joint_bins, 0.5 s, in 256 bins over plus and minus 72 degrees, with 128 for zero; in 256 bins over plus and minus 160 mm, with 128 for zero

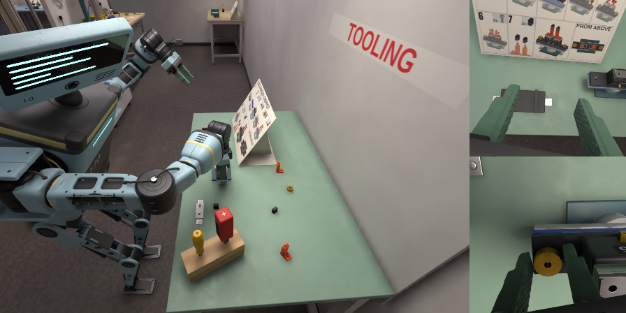R joints 110 7 -85 70 -96 92 -130, 564 -6 931, 1 0 -100, -21 98 0, 32. L joints 114 80 -46 131 -90 92 42, 427 350 1186, 65 -10 -76, -15 -99 0, 58. Torso joints 420. Base. Camera 569 -654 1590, 6 75 -66, 100 -7 1

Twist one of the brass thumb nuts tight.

128 128 127 127 129 128 106 40 128 128 128 128 128 128 128 134 128 128 128 128
